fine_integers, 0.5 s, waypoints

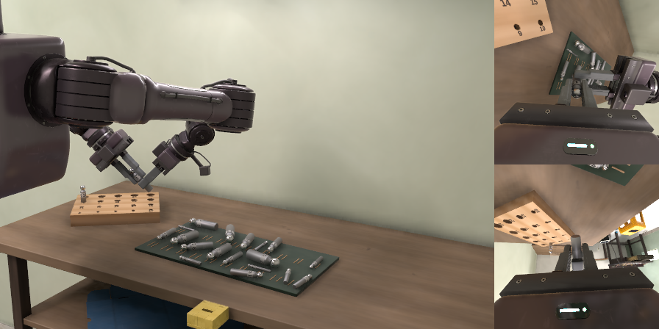R 518 0 146, -25 66 -71, -94 -35 0, 20. L 511 20 160, 25 -66 -71, 25 -66 71, 17. Base. Camera -659 -928 586, 85 45 -25, 47 -88 2
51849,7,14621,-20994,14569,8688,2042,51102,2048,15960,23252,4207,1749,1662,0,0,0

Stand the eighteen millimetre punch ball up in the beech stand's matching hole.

52052,-792,15221,-20975,14549,8661,2760,51089,2495,16360,23310,4149,1729,0,13,-13,0
